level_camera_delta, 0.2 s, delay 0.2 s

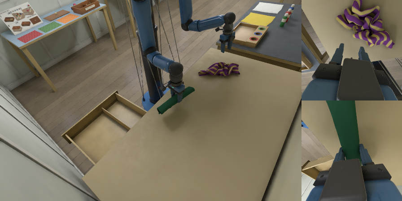R 61 796 724, 0 100 0, 61 0 -79, 47. L 468 757 1132, 8 99 -6, -91 5 -42, 48. Base. Camera 1698, -9 74 67, 99 13 0

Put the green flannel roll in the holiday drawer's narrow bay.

R413493442501549500497 L500500499500500500500 B500500500
